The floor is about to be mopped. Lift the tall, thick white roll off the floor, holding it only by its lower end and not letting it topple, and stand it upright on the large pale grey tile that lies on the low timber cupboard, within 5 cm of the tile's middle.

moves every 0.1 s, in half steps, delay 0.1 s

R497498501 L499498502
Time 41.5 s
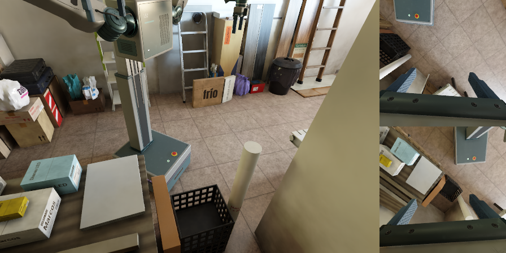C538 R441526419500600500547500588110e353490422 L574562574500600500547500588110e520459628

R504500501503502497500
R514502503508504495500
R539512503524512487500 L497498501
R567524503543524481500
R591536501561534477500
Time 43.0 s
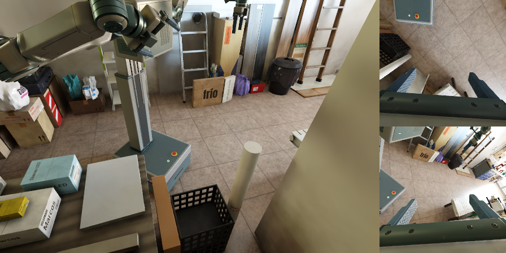C538 R485541417545543578574433494110e377549389 L574562574500600500547500588110e520459628

R596528486589534513500
R603528480596534516500
R608532473602534518500
R610532467606532519500
R610536461606530519500
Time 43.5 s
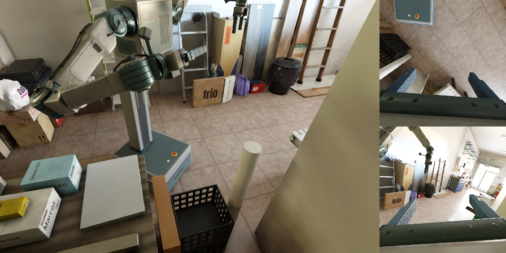C538 R507548412563491577571466438110e390583393 L574562574500600500547500588110e520459628

R609536458606526519500
R607538456605524516500
R605536455603522514500
R599536455602522513500
R593536455598520510500
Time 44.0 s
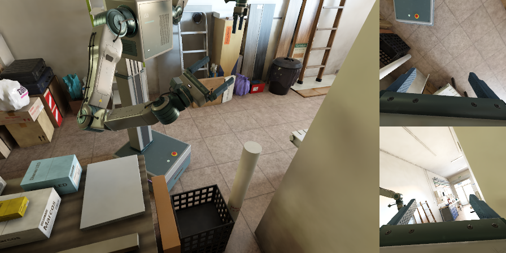C538 R530556402578451540558533426110e408614411 L574562574500600500547500588110e520458628

R586538455595518509500
R581538457592516505500
R575538457590516505500
R570540459589516502500
R565542462587516500500
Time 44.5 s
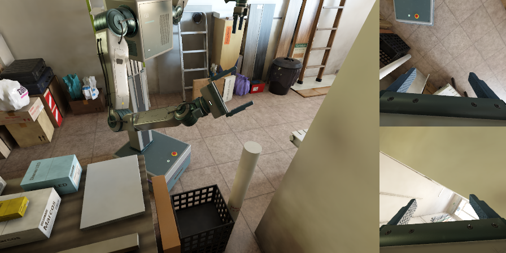C538 R547564394582443496549575456110e426630432 L575562574500600500547500588110e520459628

R561544467586514497500
R557544472585514494500
R555550477585514494500
R551552482584516492500
R549558488584516492500
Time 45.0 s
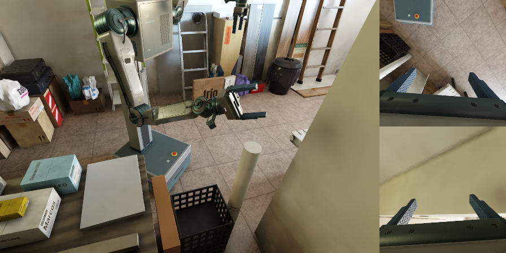C538 R562576386578461451550586510110e445635450 L575562574500600500547500588110e520459628

R547558494584518490500
R548562502585518488500
R547564511584520486500
R546568521584520486500
R545568529584522486500
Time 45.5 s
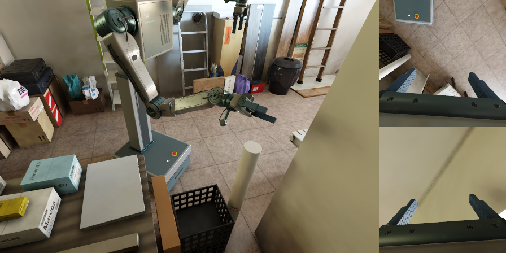C538 R573589386567494426562560551110e462632464 L575562574500600500547500588110e520459628

R545568540583524487500
R545570546581526489500
R544568554578526490500
R542566560574528490500
R538564565571530492500
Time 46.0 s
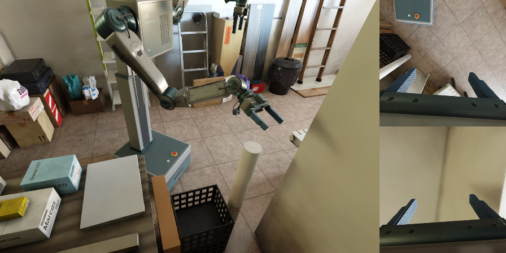C538 R584605395554534423577518562110e478624473 L575562574500600500547500588110e520459628

R533562569567532492500
R527560572563534495500
R525560573560536498500
R519562573555538501500
R512564572552540502500
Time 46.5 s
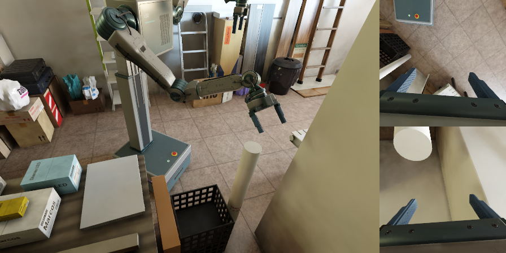C538 R591619410538567436590488541110e490614477 L575562574500600500547500588110e520458628

R505566570549540505500
R499566568546542508500
R491568567543544511500
R485570565540546512500
R478566562537546515500
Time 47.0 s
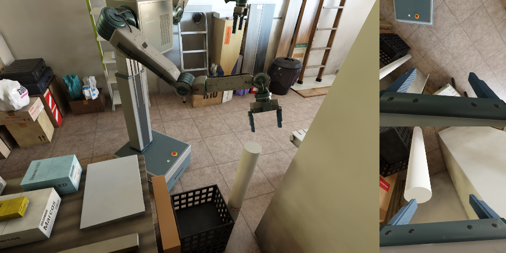C538 R592634425517587454599484505110e498605477 L575562574500600500547500588110e520458628

R473560556532544518500
R472548549526540518500
R472538541518534515500
R479522529511524510500
R485512518506514506500
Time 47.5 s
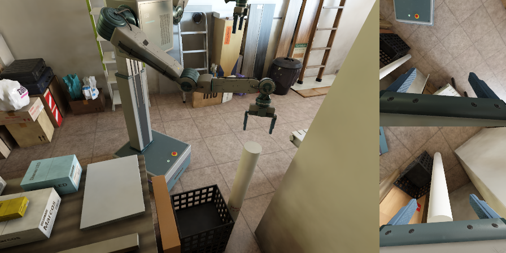C538 R588646436494596471596497473110e502599475 L575562574500600500547500588110e520458628

hold
R495500502502502501500
hold
hold
hold
hold
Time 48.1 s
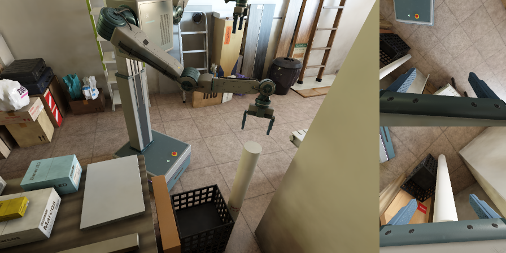C538 R586648438491596474595500469110e503598474 L575562574500600500547500588110e520458628

hold
R496494499
R494494498
R494494498
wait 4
R498502499e503502497 L496502499e503508497
R498510499e503510497 L496510499e503514497
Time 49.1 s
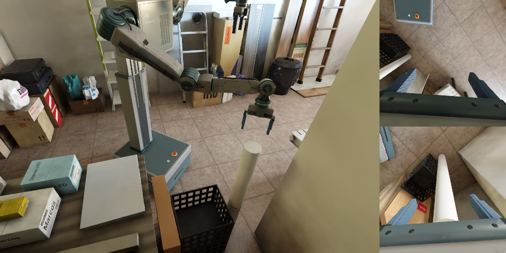C538 R586647438491596473595500469110e503598474 L575562574500600500547500588110e520458628

R496520499e503518497 L496520499e503524497
R496526499e503526497 L498526499e503530497
R496534499e503534497 L498534499e503538497
R497542501e503542497 L498542499e503546497
R497550501e503546497 L496550501e505552498
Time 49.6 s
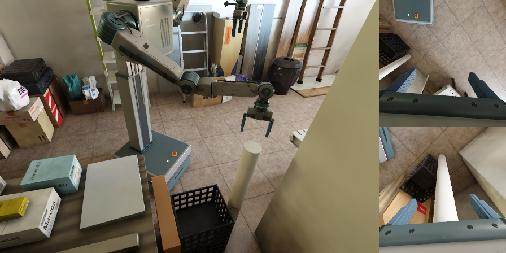C538 R586652438491596473595500469110e503603474 L575567574500600500547500588110e520463628

R497556501e501548496 L496556501e508556496
R498560499e502548494 L496560499e510556497
R496558499e502548494 L498558499e510556495
R496552499e501548496 L498552499e506554496
R498550499e501548496 L498550499e506552496
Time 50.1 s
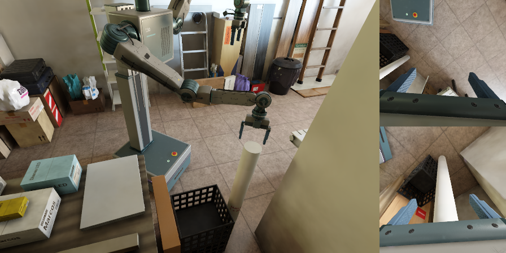C538 R586665438491596474595500469110e503614474 L575580574500600500547500588110e521475628

R498550499e503548497 L496550499e504552495
R498550499e503548497 L496550499e504554495
R498550499e503550497 L496550499e503554497
R498552499e501550496 L498552499e503554497
R498550499e503550497 L498548499e503554497
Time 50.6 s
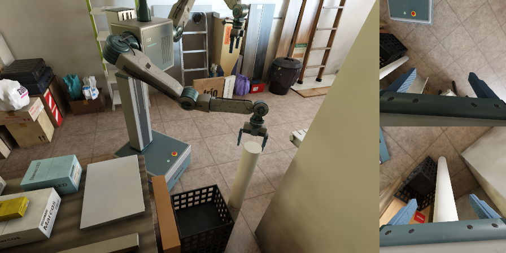C538 R586676438491596473595500469110e503626474 L575592574500600500547500588110e521487628

R496550501e501550496 L498550499e503554497
R496548499e501550496 L496548499e503552497
R496550501e501548496 L496552501e505554498
R498550499e503546497 L496550501e505552498
R498550499e503546497 L498548499e505552498
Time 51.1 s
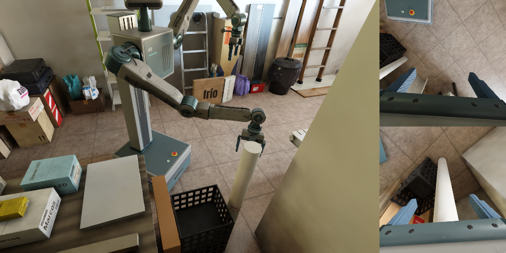C538 R586688438491596474595500469110e503637474 L575603574500600500547500588110e521498628

R498548499e503546497 L498546499e504550495
R498546499e503546497 L498546499e504550495
R498546499e503546497 L496546499e503550497
R497546501e503548497 L496548499e503552497
R497546501e503550499 L496548499e501552496
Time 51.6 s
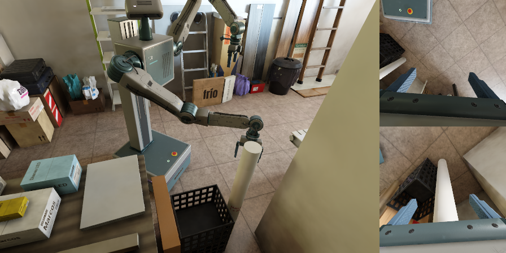C538 R586699438491596473595500469110e503648474 L575614574500600500547500588110e521509628

R497550501e501550498 L498550499e503554497
R498550499e501550496 L498548499e503552497
R498552499e501548496 L498550499e505554498
R498548499e501548496 L498548499e503552497
R498548499e501548496 L498550499e503552497
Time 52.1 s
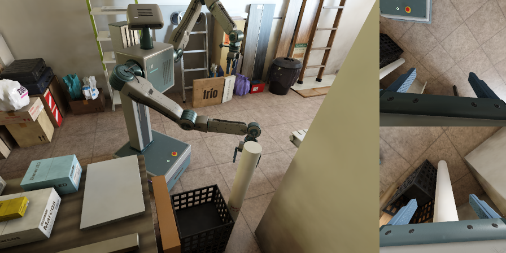C538 R586710438491596474595500469110e503659474 L575625574500600500547500588110e521520628

R498550499e501550496 L497550501e503554497
R498550499e501550496 L496552501e503554497
R498550499e501550496 L496550499e503554497
R498548499e501550498 L496548499e503552497
R498550499e501550498 L498548499e503552497
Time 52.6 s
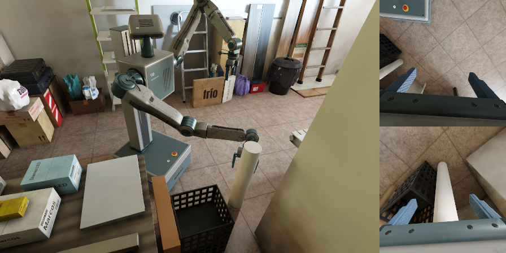C538 R586722438491596474595500469110e503671474 L574637574500600500547500588110e521532628

R498550499e501550498 L498550499e505554498
R498550499e501550498 L498550499e503554497
R498550499e501550498 L498550499e503554497
R498548499e501550498 L498548499e503552497
R497548501e501550498 L498548499e503552497
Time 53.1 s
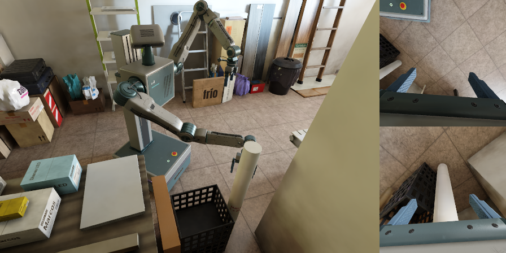C538 R586733438491596473595500469110e503682474 L575648574500600500547500588110e521543628

R497548501e501550498 L498548499e503552497
R497546501e501550498 L498544499e501552498
R498538499e503548499 L498538499e497550497
R498530499e503540499 L496530499e497540497
R498522499e503528497 L496522501e499530497
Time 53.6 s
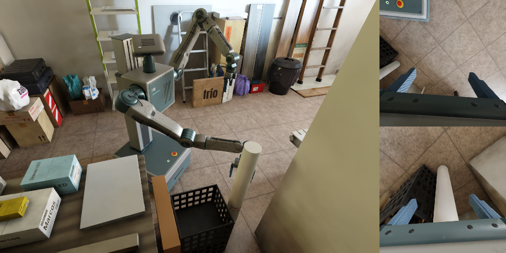C538 R586743438491596474595500469110e503694474 L575658574500600500547500588110e520554628

R498514499e501516496 L496514501e503518499
hold
L498502499
hold
hold
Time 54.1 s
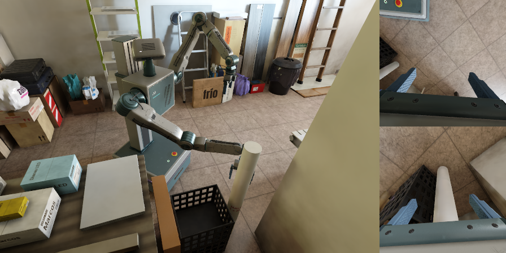C538 R586747438491596473595500469110e503698474 L574662574500600500547500588110e520558628

R498500499 L498500499
R498506499e501506498 L498506499e503508497
R498514499e501514498 L498514499e503516497
R498524499e501524498 L498524499e503528499
R498532499e501532498 L498532499e503536499
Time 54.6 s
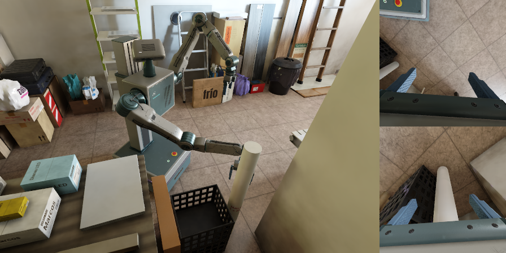C538 R586749438491596473595500469110e503699474 L575664574500600500547500588110e520560628

R497542501e501542498 L498540499e503544499
R497550501e501546498 L498550499e505550498
R497558501e501548496 L498558499e510554497
R500558500e501548496 L498558499e510554497
R500556500e501548496 L498554499e507554498
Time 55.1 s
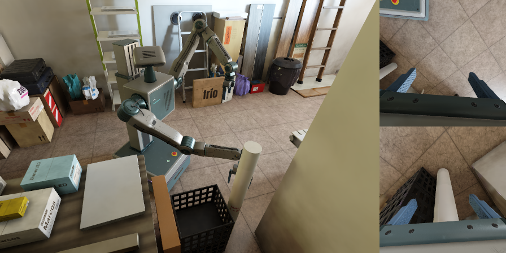C538 R586758438491596474595500469110e503708474 L575673574500600500547500588110e520569628

R500550500e501550496 L498550499e503552499
R498548499e501550498 L498548499e503552499
R498548499e501550498 L498548499e503552499
R498550499e501550498 L498550499e503552497
R498548499e501550496 L498548499e503552499
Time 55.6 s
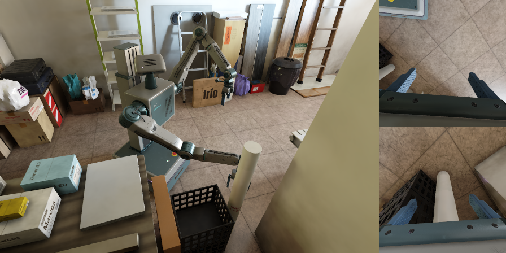C538 R586770438491596474595500469110e503719474 L575685574500600500547500588110e521580628

R498550499e501550496 L498550499e503552497
R500548500e501548498 L498548499e503552499
R500546500e501548498 L498546499e501552498
R500548500e501550498 L498548499e503552499
R498548499e501550498 L498548499e503552499
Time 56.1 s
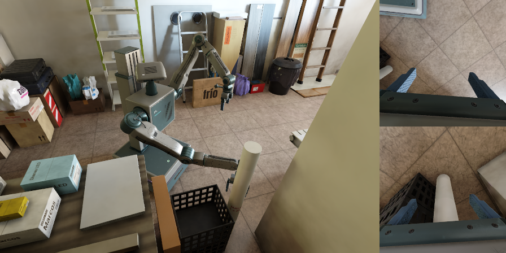C538 R586782438491596473595500469110e503730474 L574697574500600500547500588110e521591628

R498548499e501550498 L498548499e503552499
R498550499e501550498 L498550499e504552499
R500548500e501550498 L498548499e503552499
R500552500e501550498 L498552499e505554498
R500550500e501550498 L498550499e503554499
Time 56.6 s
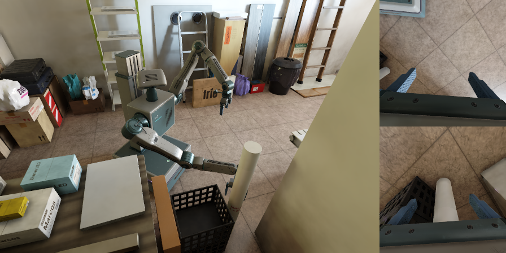C538 R586792438491596473595500469110e503741474 L574708574500600500547500588110e521603628

R497550501e501552498 L498550499e503554499
R498550499e501552498 L498550499e503554499
R497550501e501552498 L498550499e503554499
R500550500e501550498 L500550500e503554499
R500548500e501550498 L500548500e503554499
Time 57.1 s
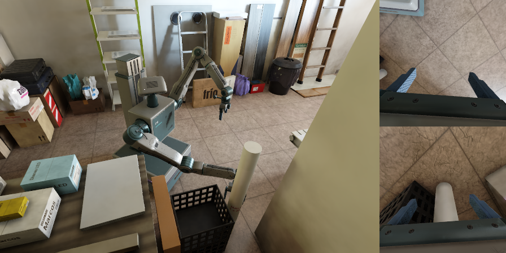C538 R586805438491596474595500469110e503753474 L574720574500600500547500588110e521614628

R500550500e501550498 L500548500e503554499
R498550499e501552498 L498550499e503552499
R498548499e501552498 L498548499e503552499
R498550499e501552498 L497550501e503552499
R500550500e501550498 L498548499e503552499
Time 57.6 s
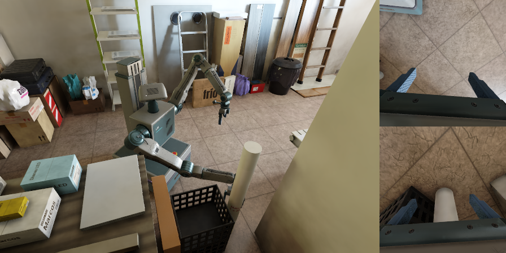C538 R586816438491596474595500469110e503764474 L574732574500600500547500588110e521626628

R500548500e501550498 L498548499e503552499
R500542500e501550498 L498544499e499550497
R500534500e502550501 L498536499e494548498
R500526500e502538501 L498526499e496538499
R500516500e501524498 L498514499e499524497
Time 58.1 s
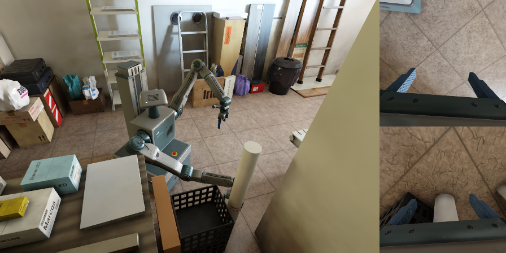C538 R586826438491596473595500469110e503775474 L574742574500600500547500588110e520637628

hold
R497502501
L500500500
hold
hold
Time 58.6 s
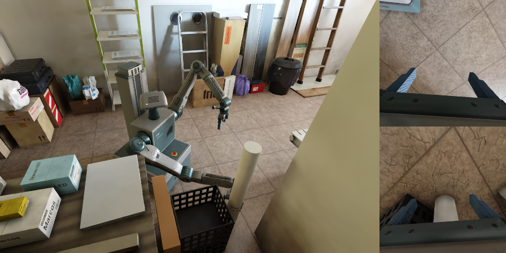C538 R586828438491596473595500469110e503779474 L574743574500600500547500588110e520639628

hold
R498500495498500499500
R496500488495500502500
R491504471485500505500
R487504455476500508500
R483506441467500509500
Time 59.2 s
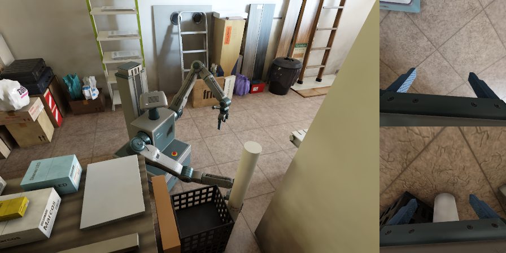C538 R585828435489594469595500469110e503779474 L575743574500600500547500588110e520639628

R481504436462500510500
R479500435462500512500
R479496435462500512500
R480492438462500512500
R482488443462500512500
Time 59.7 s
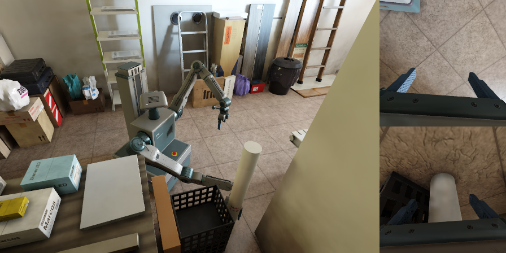C538 R581829421482581445595500469110e503779473 L575743574500600500547500588110e520639628

R483486452464500511500
R487486459469500510500
R488488468476500506500
R492488476481500506500
hold
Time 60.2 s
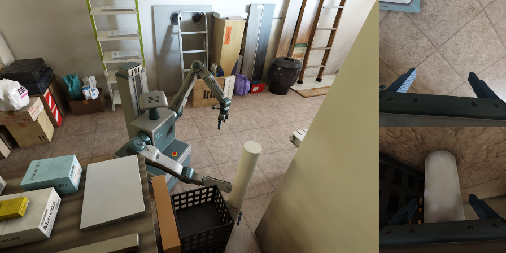C538 R578827412476566428595500469110e504777471 L575743574500600500547500588110e520639628

hold
hold
R500498500500500500460
R500498500500500500460
R500498500500500500460
R498498499501500498460
